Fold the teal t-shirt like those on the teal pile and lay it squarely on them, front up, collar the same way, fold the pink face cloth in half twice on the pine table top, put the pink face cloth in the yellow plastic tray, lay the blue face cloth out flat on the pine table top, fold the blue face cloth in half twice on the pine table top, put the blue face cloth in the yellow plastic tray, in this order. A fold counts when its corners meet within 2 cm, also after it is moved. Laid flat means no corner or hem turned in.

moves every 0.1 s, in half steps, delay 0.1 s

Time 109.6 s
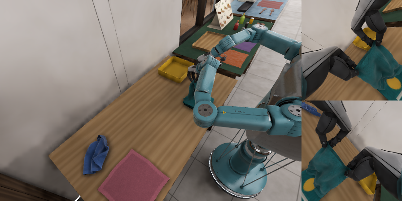C549 R572667459496600494407498536003t516529624i522547625m506546625e660625493 L556666438504600506558502419003t516471624i521453625m504454625e548635346

hold
R500500500
hold
hold
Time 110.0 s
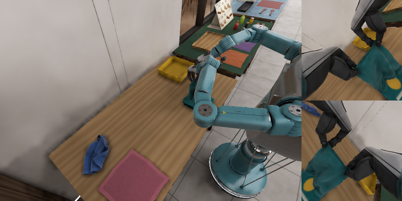C549 R572667459496600494407498536003t516529624i522547625m506546625e660625493 L556666438504600506558502419003t516471624i521453625m504454625e548635346

hold
hold
hold
hold
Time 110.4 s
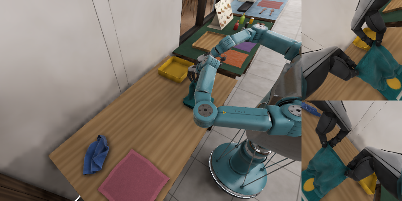C549 R572667459496600494407498536003t516529624i522547625m506546625e660625493 L556666438504600506558502419003t516471624i521453625m504454625e548635346

hold
hold
hold
hold
R490500510505500506500 L489500509505500506500
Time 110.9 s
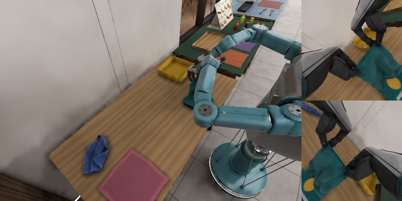C549 R572667459496600494407498536003t516529624i522547625m506546625e659625493 L556666438504600506558502419003t516471624i521453625m504454625e548635346

R481500518511500514500 L479500516511500514500
R478502520514500517500 L475502520514500517500
R478500520514502517500 L475502517512500516500
R476500518512502516500 L475502517512500516500
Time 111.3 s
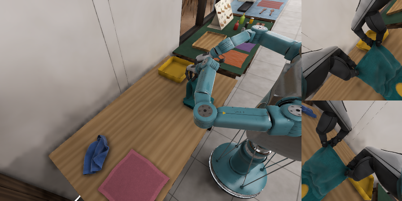C549 R568667463486599502407487535003t516529624i522547625m506546625e660627493 L551667442495599513557514419003t516470624i522452625m504454625e548636346

R478502517512500516500 L477502516512500516500
R479502516512500516500 L478502517512498516500
R481502518512500516500 L479502516512498516500
R481502518512500516500 L481504515512500516500
